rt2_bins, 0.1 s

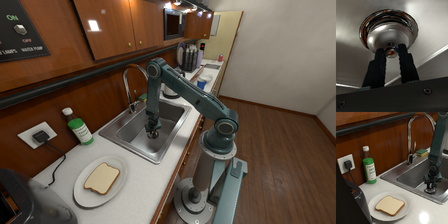R 439 -57 40, 29 -24 -93, 64 77 0, 20. Camera 59 423 695, 36 -71 -61, -89 -45 0

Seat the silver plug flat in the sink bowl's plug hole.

0 128 128 125 128 128 128 255
